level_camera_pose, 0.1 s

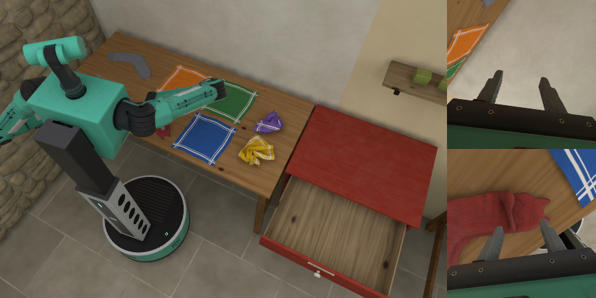R -418 1515 1100, 0 100 -1, 49 -1 -87, 60. L -741 1372 1301, 64 5 77, -43 -81 40, 61. Base. Camera 2385, -3 85 52, 100 4 0
R396879525500600499549499413060 L315843575564505577457419540061 B500500500

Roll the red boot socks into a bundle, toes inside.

L321847569567504574481404522060
